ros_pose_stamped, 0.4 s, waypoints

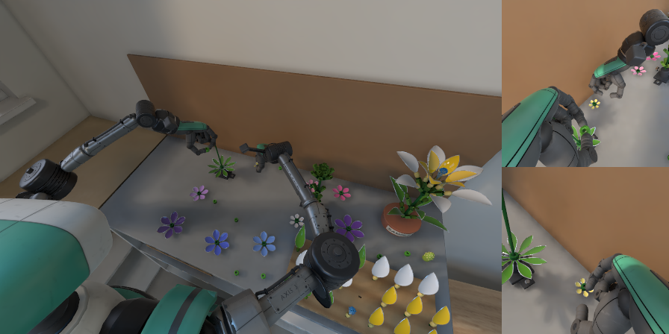R 654 -201 88, -6 31 -95, 98 22 1, 12, tips 18 28 107, 17 66 108, 6 43 74, -10 40 66, -21 39 59. L 578 -57 231, -19 -26 -95, -82 57 0, 3, tips 18 -34 106, 18 -58 108, 6 -45 62, -10 -43 56, -22 -41 51. Base. Camera 101 -352 761, 61 20 -76, 19 -98 -10
right_pose: {position: {x: 0.6536, y: -0.2007, z: 0.0879}, orientation: {x: -0.617, y: -0.771, z: -0.101, w: 0.122}}
right_gripper: {position: 0.0116}
right_thumb: {thumb_x: 0.0179, thumb_y: 0.0280, thumb_z: 0.1068}
right_index: {index_x: 0.0175, index_y: 0.0656, index_z: 0.1083}
right_middle: {middle_x: 0.0060, middle_y: 0.0435, middle_z: 0.0742}
right_ring: {ring_x: -0.0096, ring_y: 0.0401, ring_z: 0.0660}
right_little: {little_x: -0.0213, little_y: 0.0395, little_z: 0.0591}
left_pose: {position: {x: 0.5781, y: -0.0574, z: 0.2307}, orientation: {x: 0.459, y: -0.873, z: 0.075, w: 0.146}}
left_gripper: {position: 0.0029}
left_thumb: {thumb_x: 0.0176, thumb_y: -0.0336, thumb_z: 0.1062}
left_index: {index_x: 0.0182, index_y: -0.0583, index_z: 0.1081}
left_middle: {middle_x: 0.0063, middle_y: -0.0448, middle_z: 0.0625}
left_ring: {ring_x: -0.0101, ring_y: -0.0428, ring_z: 0.0561}
left_little: {little_x: -0.0218, little_y: -0.0415, little_z: 0.0513}
base: {forward: 0.0000, left: 0.0000, turn_left: 0.000}

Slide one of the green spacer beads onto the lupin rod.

right_pose: {position: {x: 0.6544, y: -0.2002, z: 0.0871}, orientation: {x: -0.614, y: -0.773, z: -0.100, w: 0.122}}
right_gripper: {position: 0.0115}
right_thumb: {thumb_x: 0.0179, thumb_y: 0.0280, thumb_z: 0.1067}
right_index: {index_x: 0.0174, index_y: 0.0654, index_z: 0.1082}
right_middle: {middle_x: 0.0057, middle_y: 0.0437, middle_z: 0.0739}
right_ring: {ring_x: -0.0097, ring_y: 0.0404, ring_z: 0.0654}
right_little: {little_x: -0.0210, little_y: 0.0395, little_z: 0.0591}
left_pose: {position: {x: 0.6495, y: -0.0473, z: 0.2687}, orientation: {x: 0.476, y: -0.864, z: 0.077, w: 0.145}}
left_gripper: {position: 0.0000}
left_thumb: {thumb_x: 0.0181, thumb_y: -0.0406, thumb_z: 0.1033}
left_index: {index_x: 0.0196, index_y: -0.0507, index_z: 0.1042}
left_middle: {middle_x: 0.0063, middle_y: -0.0448, middle_z: 0.0624}
left_ring: {ring_x: -0.0102, ring_y: -0.0431, ring_z: 0.0559}
left_little: {little_x: -0.0211, little_y: -0.0406, little_z: 0.0520}
base: {forward: -0.0001, left: -0.0001, turn_left: 0.000}
